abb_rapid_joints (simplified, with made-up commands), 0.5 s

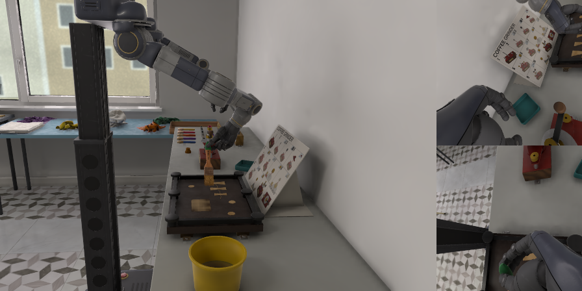R joints 12 63 -95 61 100 -92 -8, 337 -44 203, -75 -45 -48, 1 73 -69, 4, tips 15 36 124, 25 54 125, 7 55 125, -10 43 56, -22 42 51. L joints 87 98 -117 103 123 -32 -48, 411 341 291, 0 0 -100, -76 64 0, 30, tips 15 -24 124, 24 -69 126, 6 -69 125, -10 -40 66, -21 -39 60. Torso joints 768. Base. Camera 239 -1315 555, 10 96 -26, 99 -10 2
T_ROB_R: MoveAbsJ [12.0,63.4,-95.4,60.5,100.2,-92.5,-8.0], v10, fine, tool0;
T_ROB_R: g_MoveTo 3.9;
T_ROB_R: Set_thumb [15.2,35.7,124.1];
T_ROB_R: Set_index [24.9,54.3,125.5];
T_ROB_R: Set_middle [7.2,54.7,125.3];
T_ROB_R: Set_ring [-10.3,42.8,56.2];
T_ROB_R: Set_little [-21.9,41.5,50.7];
T_ROB_L: MoveAbsJ [86.9,98.2,-116.8,103.2,122.7,-31.8,-48.1], v10, fine, tool0;
T_ROB_L: g_MoveTo 30.2;
T_ROB_L: Set_thumb [15.2,-24.2,124.3];
T_ROB_L: Set_index [23.6,-69.4,125.6];
T_ROB_L: Set_middle [6.4,-69.5,125.3];
T_ROB_L: Set_ring [-10.0,-40.1,65.8];
T_ROB_L: Set_little [-21.5,-38.9,59.5];
Set_torso [767.8];
Set_base [0.0,0.0,0.0];

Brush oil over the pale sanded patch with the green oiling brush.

T_ROB_R: MoveAbsJ [14.3,63.4,-95.6,62.8,99.8,-93.0,-7.5], v20, fine, tool0;
T_ROB_R: g_MoveTo 0.0;
T_ROB_R: Set_thumb [17.2,57.7,116.1];
T_ROB_R: Set_index [22.8,46.2,122.3];
T_ROB_R: Set_middle [5.5,42.6,118.8];
T_ROB_R: Set_ring [-10.6,42.3,55.9];
T_ROB_R: Set_little [-21.5,41.5,50.6];
T_ROB_L: MoveAbsJ [86.9,98.1,-116.9,103.2,122.6,-31.7,-48.0], v10, fine, tool0;
T_ROB_L: g_MoveTo 30.5;
T_ROB_L: Set_thumb [15.1,-23.8,124.5];
T_ROB_L: Set_index [23.6,-69.3,125.6];
T_ROB_L: Set_middle [6.5,-70.1,125.6];
T_ROB_L: Set_ring [-10.0,-40.1,66.2];
T_ROB_L: Set_little [-21.2,-39.3,59.4];
Set_torso [768.7];
Set_base [0.0,0.1,0.0];
